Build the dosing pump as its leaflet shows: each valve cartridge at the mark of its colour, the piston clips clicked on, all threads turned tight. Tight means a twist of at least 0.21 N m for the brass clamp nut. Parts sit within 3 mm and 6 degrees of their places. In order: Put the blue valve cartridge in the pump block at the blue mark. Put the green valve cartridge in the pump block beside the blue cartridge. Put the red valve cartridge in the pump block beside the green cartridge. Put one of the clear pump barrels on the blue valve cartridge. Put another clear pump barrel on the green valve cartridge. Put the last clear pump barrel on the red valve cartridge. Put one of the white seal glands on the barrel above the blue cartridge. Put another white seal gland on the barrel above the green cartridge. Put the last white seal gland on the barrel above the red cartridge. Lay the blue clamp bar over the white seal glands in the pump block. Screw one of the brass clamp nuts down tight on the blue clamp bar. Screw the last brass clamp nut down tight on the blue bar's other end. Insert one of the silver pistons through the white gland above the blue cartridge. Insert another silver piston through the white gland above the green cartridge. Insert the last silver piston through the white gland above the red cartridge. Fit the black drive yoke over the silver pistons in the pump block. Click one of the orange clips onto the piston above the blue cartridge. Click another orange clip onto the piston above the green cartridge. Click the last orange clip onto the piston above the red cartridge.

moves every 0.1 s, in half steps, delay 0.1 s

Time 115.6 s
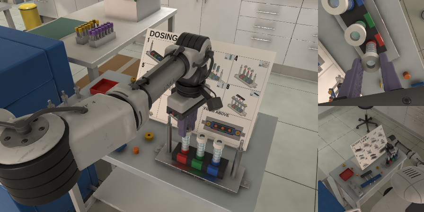C538 R516617375500600500430500428027e460561303

R500494500
R500480500
R500460500
R500452500
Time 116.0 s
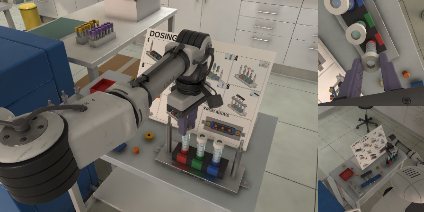C538 R516613374500600500430501428027e460560303

R500460500
R500476500
R500488500
hold
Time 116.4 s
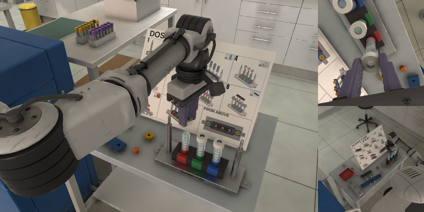C538 R516607374500600500431500428027e460557304

hold
hold
R497514503488500490500e501486504
R496528507477500478500e501478509
R493534508473500471500
